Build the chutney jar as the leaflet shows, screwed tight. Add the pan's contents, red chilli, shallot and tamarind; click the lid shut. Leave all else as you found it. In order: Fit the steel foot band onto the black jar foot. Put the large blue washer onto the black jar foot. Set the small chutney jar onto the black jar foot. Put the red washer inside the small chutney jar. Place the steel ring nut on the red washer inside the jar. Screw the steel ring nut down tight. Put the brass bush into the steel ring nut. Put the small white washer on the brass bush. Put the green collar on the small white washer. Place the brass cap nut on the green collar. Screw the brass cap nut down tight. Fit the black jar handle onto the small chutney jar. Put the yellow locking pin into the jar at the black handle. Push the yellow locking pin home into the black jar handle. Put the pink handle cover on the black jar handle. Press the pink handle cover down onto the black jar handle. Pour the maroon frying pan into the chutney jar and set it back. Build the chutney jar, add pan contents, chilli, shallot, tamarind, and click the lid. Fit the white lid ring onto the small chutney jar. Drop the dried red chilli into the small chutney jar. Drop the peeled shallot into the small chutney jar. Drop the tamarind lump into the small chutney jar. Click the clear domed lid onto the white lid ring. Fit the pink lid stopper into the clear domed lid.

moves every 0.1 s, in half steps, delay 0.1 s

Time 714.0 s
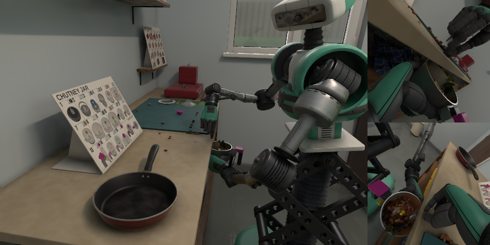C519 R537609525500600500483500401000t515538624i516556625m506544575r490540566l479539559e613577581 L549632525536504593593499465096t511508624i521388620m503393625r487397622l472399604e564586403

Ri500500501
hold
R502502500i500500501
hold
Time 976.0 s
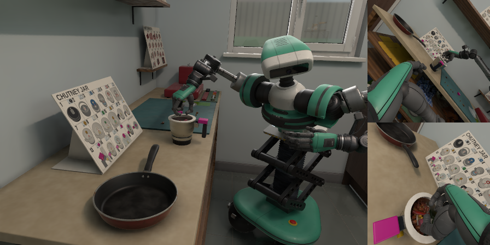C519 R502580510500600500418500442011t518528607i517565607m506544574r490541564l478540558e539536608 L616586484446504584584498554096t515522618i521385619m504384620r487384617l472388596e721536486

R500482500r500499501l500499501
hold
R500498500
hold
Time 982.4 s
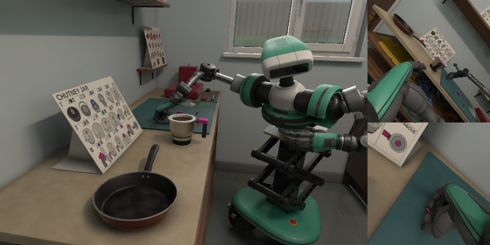C519 R477612566500600500402500521005t518531606i518559607m507544574r490540566l478539559e538550637 L616586484446504584584498554096t515522618i521385619m504384620r487384617l472388596e721536486

R502502502t500503500i501495500
R502504502t500499499i500499499
Rt500501498i500498498m500500499r500500499l501500499
R500504500t500503498i500497498m500500497r500500497l501501497
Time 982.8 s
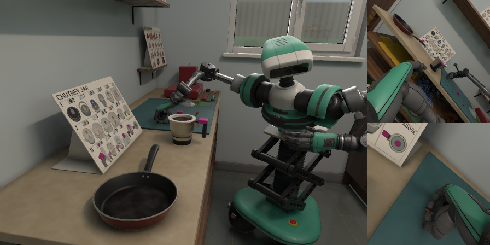C519 R477612566500600500402500521003t517532606i519557608m507544574r490540566l478539559e538550638 L616586484446504584584498554096t515522618i521385619m504384620r487384617l472388596e721536486

R500502500t501504499
Rm500500497r500500497l501500497
Ri501496499m500500497r500500497l500500498
Rm500500497l500500498
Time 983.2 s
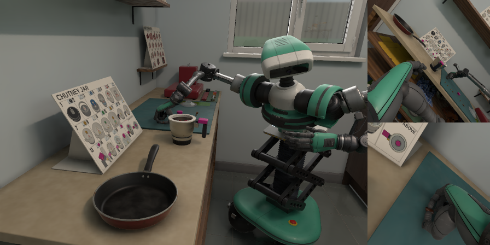C519 R477612566500600500402500521001t518534605i519557607m507544570r491540562l479539556e538550638 L616586484446504584584498554096t515522618i521385619m504384620r487384617l472388596e721536486

Rm500500497r499500497l500500498
hold
Rm500500497r500501498l500501498
hold
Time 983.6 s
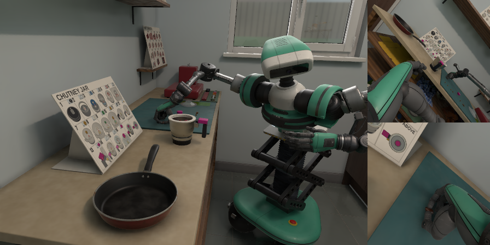C519 R477611566500600500402500521001t518534606i519557608m507544567r490540559l479540554e538550638 L616586484446504584584498554096t515522618i521385619m504384620r487384617l472388596e721536486

hold
Ri500496498m500501499r499501499l500501499
hold
hold
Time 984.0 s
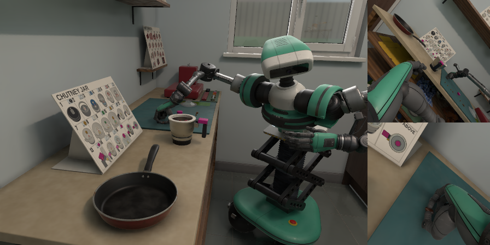C519 R477611566500600500402500521001t518534606i518557608m507545565r490542558l478541552e538550638 L616586484446504584584498554096t515522618i521385619m504384620r487384617l472388596e721536486

hold
hold
hold
hold
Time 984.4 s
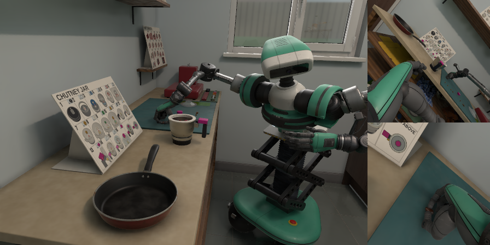C519 R477611566500600500402500521001t518534606i518557608m507545565r490542557l478541552e538550638 L616586484446504584584498554096t515522618i521385619m504384620r487384617l472388596e721536486

hold
hold
hold
hold
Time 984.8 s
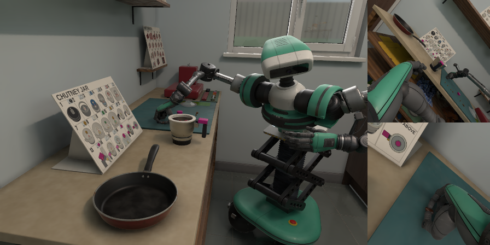C519 R477611566500600500402500521001t518534606i518557608m507545565r490542557l478541552e538550638 L616586484446504584584498554096t515522618i521385619m504384620r487384617l472388596e721536486

hold
hold
hold
hold
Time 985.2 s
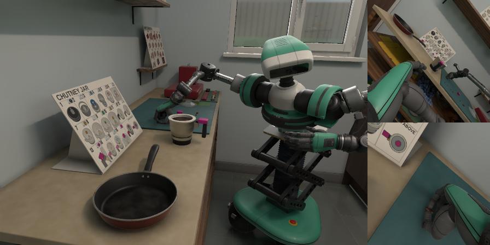C519 R477611566500600500402500521001t518534606i518557608m507545565r490542557l478541552e538550638 L616586484446504584584498554096t515522618i521385619m504384620r487384617l472388596e721536486

Rt499501500r500501500
hold
hold
hold
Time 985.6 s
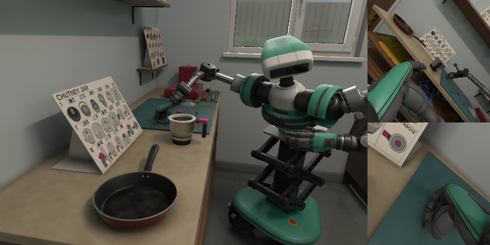C519 R477611566500600500402500521001t518534606i518557608m507545565r490542557l478541552e538550638 L616586484446504584584498554096t515522618i521385619m504384620r487384617l472388596e721536486

hold
hold
hold
hold
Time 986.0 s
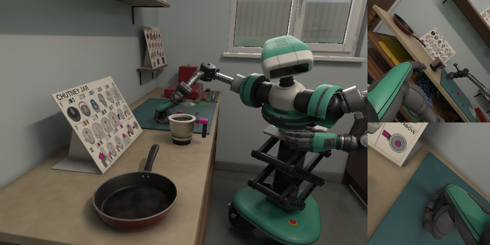C519 R477611566500600500402500521001t517534606i518557608m507545565r490543557l478541552e538550638 L616586484446504584584498554096t515522618i521385619m504384620r487384617l472388596e721536486

hold
hold
hold
hold
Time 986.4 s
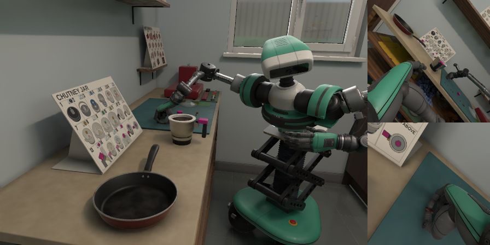C519 R477611566500600500402500521001t517534606i518557608m507545565r490543557l478541552e538550638 L616586484446504584584498554096t515522618i521385619m504384620r487384617l472388596e721536486

hold
hold
hold
hold
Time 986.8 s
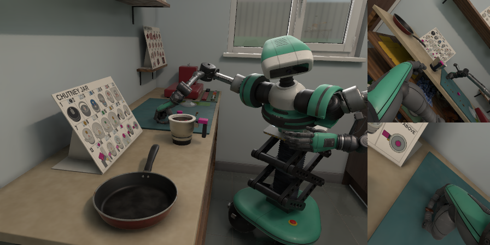C519 R477611566500600500402500521001t517534606i518557608m507545565r490543557l478541552e538550638 L616586484446504584584498554096t515522618i521385619m504384620r487384617l472388596e721536486

hold
hold
hold
hold
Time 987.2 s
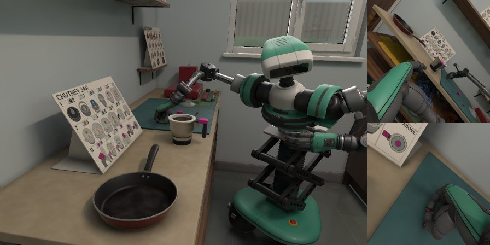C519 R477611566500600500402500521001t517534606i518557608m507545565r490543557l478541552e538550638 L616586484446504584584498554096t515522618i521385619m504384620r487384617l472388596e721536486

hold
hold
hold
hold
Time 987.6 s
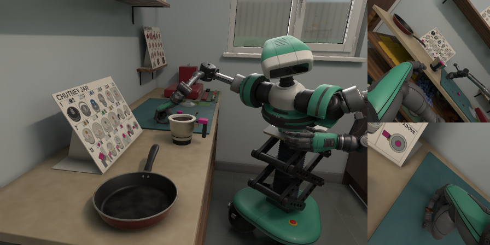C519 R477611566500600500402500521001t517534606i518557608m507545565r490543557l478541552e538550638 L616586484446504584584498554096t515522618i521385619m504384620r487384617l472388596e721536486

hold
R500498500t500501500i501495497
R500492502
R500482500
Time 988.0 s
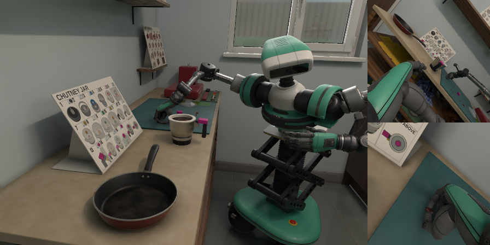C519 R477611566500600500402500521001t517534606i519556608m507545565r490543557l478541552e538550638 L616586484446504584584498554096t515522618i521385619m504384620r487384617l472388596e721536486

R503460492500494500500t500503499i501495497
R508438479500486500500
R517416464502476500500
R522400452502466500500
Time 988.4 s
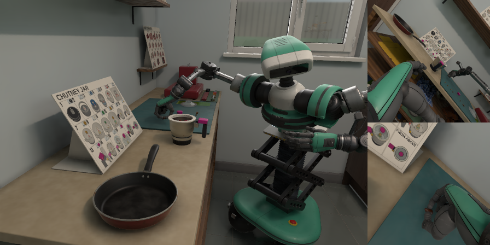C519 R478602563500600500401500514001t518534607i519556607m507545565r490543557l478541552e539547638 L616586484446504584584498554096t515522618i521385619m504384620r487384617l472388596e721536486

R527396442500462500500
R531402433500460500500
R538420419500460500500e499474458
R542440404500460500500
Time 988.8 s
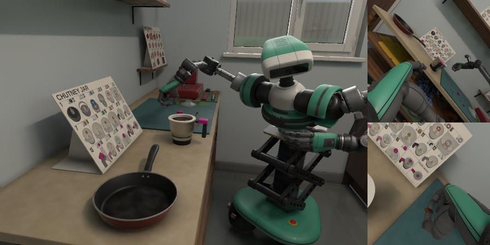C519 R484580550500600501401500486001t518534607i519555607m507545565r490543557l478541552e540540634 L616586484446504584584498554096t515522618i521385619m504384620r487384617l472388596e721536486

R548468394500460498500
R551486389498460500500
R551496389498462500500
R550500394498464500500
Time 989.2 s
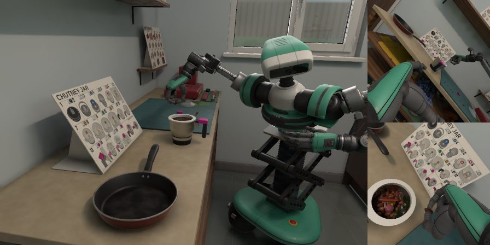C519 R494574527500600501409500458001t518534607i519555607m507545565r490543557l478541552e540535621 L616586484446504584584498554096t515522618i521385619m504384620r487384617l472388596e721536486

R539512415500472500500
R526518444500482500500
R512514473
Re494512497
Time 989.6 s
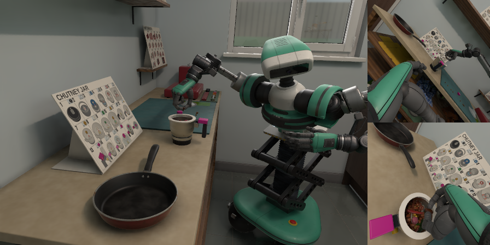C519 R502577511500600502418501443001t518534607i519555607m507545565r490543557l478541552e540535609 L616586484446504584584498554096t515522618i521385619m504384620r487384617l472388596e721536486

R500500500498500500500
hold
hold
R500500502
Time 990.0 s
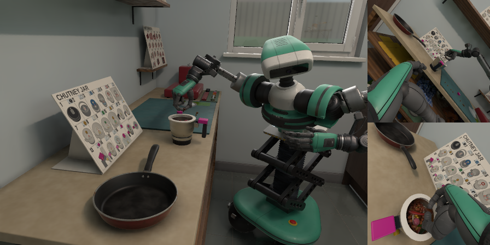C519 R502577511500600501418500442001t518534607i519555607m507545565r490543557l478541552e539536608 L616586484446504584584498554096t515522618i521385619m504384620r487384617l472388596e721536486

hold
R498506500
R496518496
R496526494
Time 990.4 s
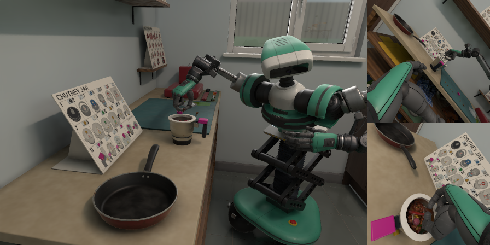C519 R501578511500600501418500442001t518534607i519555607m507545565r490543557l478541552e539536608 L616586484446504584584498554096t515522618i521385619m504384620r487384617l472388596e721536486

R498528498
R500526500t501504498i501496498
R500526502
R500520500
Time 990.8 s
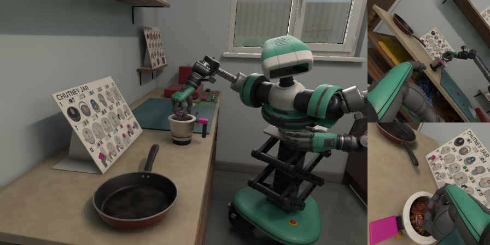C519 R501584510500600501418500442001t518534606i519556607m507545565r490543557l478541552e538538608 L616586484446504584584498554096t515522618i521385619m504384620r487384617l472388596e721536486

hold
hold
hold
hold
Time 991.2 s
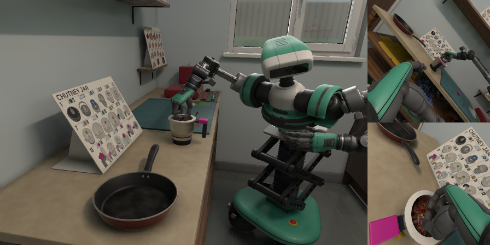C519 R501586510500600501418500442001t518534606i519556608m507545565r490543557l478541552e538539608 L616586484446504584584498554096t515522618i521385619m504384620r487384617l472388596e721536486

hold
hold
hold
hold
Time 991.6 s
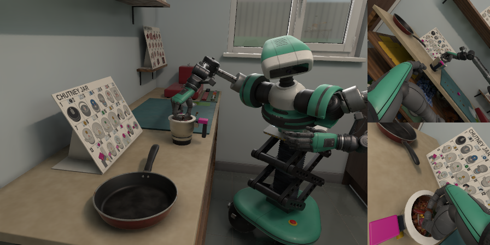C519 R501586510500600501418500442001t518534606i519556608m507545565r490543557l478541552e538539608 L616586484446504584584498554096t515522618i521385619m504384620r487384617l472388596e721536486

hold
hold
hold
hold
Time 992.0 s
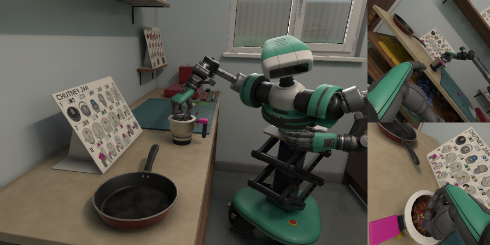C519 R501586510500600501418500442001t518534606i519556608m507545565r490543557l478541552e538539608 L616586484446504584584498554096t515522618i521385619m504384620r487384617l472388596e721536486

hold
hold
hold
hold
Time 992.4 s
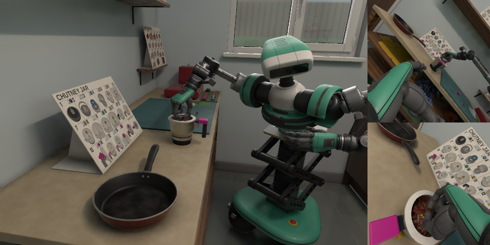C519 R501586510500600501418500442001t518534606i519556608m507545565r490543557l478541552e538539608 L616586484446504584584498554096t515522618i521385619m504384620r487384617l472388596e721536486

hold
hold
hold
hold
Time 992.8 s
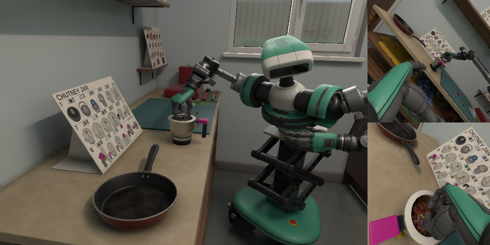C519 R501586510500600501418500442001t518534606i519556608m507545565r490543557l478541552e538539608 L616586484446504584584498554096t515522618i521385619m504384620r487384617l472388596e721536486

hold
hold
hold
hold
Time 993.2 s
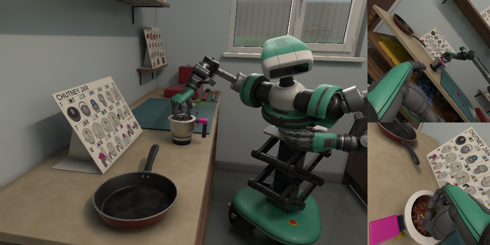C519 R501586510500600501418500442001t518534606i519556608m507545565r490543557l478541552e538539608 L616586484446504584584498554096t515522618i521385619m504384620r487384617l472388596e721536486

hold
hold
hold
hold
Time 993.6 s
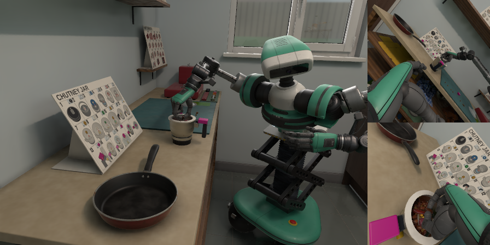C519 R501586510500600501418500442001t518534606i519556608m507545565r490543557l478541552e538539608 L616586484446504584584498554096t515522618i521385619m504384620r487384617l472388596e721536486

hold
hold
hold
hold
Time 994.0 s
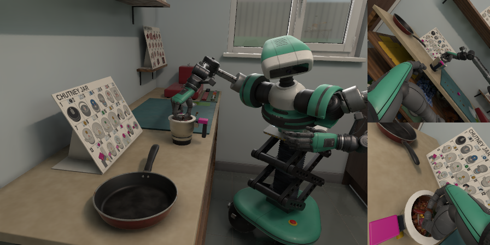C519 R501586510500600501418500442001t518534606i519556608m507545565r490543557l478541552e538539608 L616586484446504584584498554096t515522618i521385619m504384620r487384617l472388596e721536486

hold
hold
hold
hold
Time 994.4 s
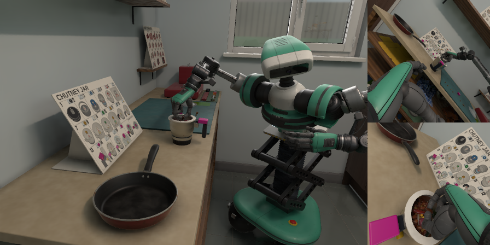C519 R501586510500600501418500442001t518534606i519556608m507545565r490543557l478541552e538539608 L616586484446504584584498554096t515522618i521385619m504384620r487384617l472388596e721536486

hold
hold
hold
hold
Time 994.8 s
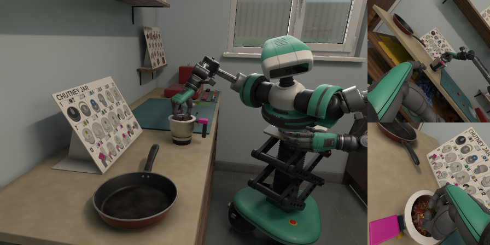C519 R501586510500600501418500442001t518534606i519556608m507545565r490543557l478541552e538539608 L616586484446504584584498554096t515522618i521385619m504384620r487384617l472388596e721536486

hold
Rt500503499i500497499
Rt500501500i500499500
Rt500499500i500501500
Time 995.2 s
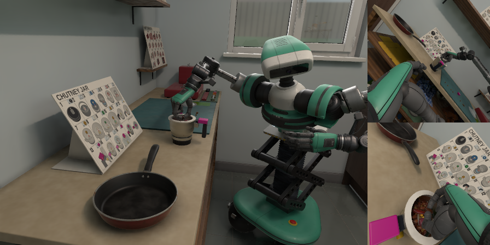C519 R501586510500600501418500442001t518534606i519556608m507545565r490543557l478541552e538539608 L616586484446504584584498554096t515522618i521385619m504384620r487384617l472388596e721536486

hold
Rt500498500i500502499
Rt500497500i500503500
Ri499505500m500499502r500500502l500500502
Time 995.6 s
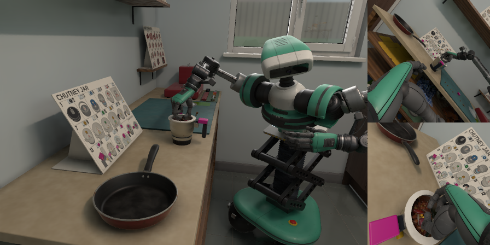C519 R501586510500600501418500442003t518532606i519557607m507545565r490543557l478541552e538539608 L616586484446504584584498554096t515522618i521385619m504384620r487384617l472388596e721536486

Rt499500500m500499505r500498504l501498503
Rm500499507r500500504l500499503
Rt500501500m500500506r500498506l501498503
R500498500m500500504l501498503
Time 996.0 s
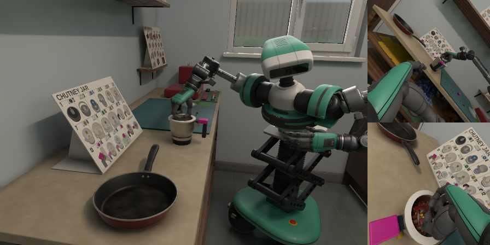C519 R501586510500600501418500442006t517532606i518562608m507544570r490542561l478540555e538539608 L616586484446504584584498554096t515522618i521385619m504384620r487384617l472388596e721536486

R500486500l501499503
R500470502m499500502
R500458502r500500501
R500458500l500500501
